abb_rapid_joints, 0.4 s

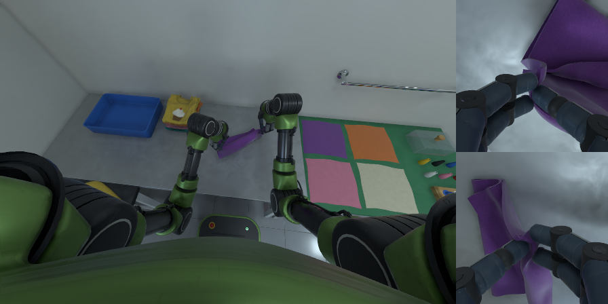R joints -9 17 116 12 -94 166, 562 -123 168, 0 0 -100, -89 -46 0, 0, tips 0 -11 146, 12 6 147, -12 6 146. L joints -16 4 126 16 -92 161, 473 77 130, 0 0 -100, 76 -65 0, 0, tips 0 9 145, 12 -4 147, -12 -5 147. Torso joints 598. Base. Head 5 62. Camera 98 6 784, 46 4 -88, 9 -100 0
T_ROB_R: MoveAbsJ [-8.9,16.6,115.6,11.8,-93.7,166.4], vmax, fine, tool0;
T_ROB_R: g_MoveTo 0.5;
T_ROB_R: Set_thumb [0.0,-11.3,145.5];
T_ROB_R: Set_index [11.5,6.3,146.7];
T_ROB_R: Set_middle [-11.5,6.2,146.1];
T_ROB_L: MoveAbsJ [-16.1,3.5,125.6,15.6,-91.6,161.2], vmax, fine, tool0;
T_ROB_L: g_MoveTo 0.0;
T_ROB_L: Set_thumb [0.0,9.0,145.2];
T_ROB_L: Set_index [11.5,-3.9,146.7];
T_ROB_L: Set_middle [-11.5,-4.5,146.7];
Set_torso [597.6];
Set_base [0.0,0.0,0.0];
Set_head [5.1,62.0];

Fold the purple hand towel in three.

T_ROB_R: MoveAbsJ [-12.6,17.7,114.0,10.6,-93.0,167.5], vmax, fine, tool0;
T_ROB_R: g_MoveTo 0.0;
T_ROB_R: Set_thumb [0.0,6.7,137.1];
T_ROB_R: Set_index [11.5,-6.8,140.6];
T_ROB_R: Set_middle [-11.5,-5.9,140.8];
T_ROB_L: MoveAbsJ [-12.7,1.9,127.7,16.2,-92.6,160.2], vmax, fine, tool0;
T_ROB_L: Set_thumb [0.0,-7.7,137.0];
T_ROB_L: Set_index [11.5,8.7,140.0];
T_ROB_L: Set_middle [-11.5,8.2,140.6];
Set_base [1.9,-8.9,-1.6];
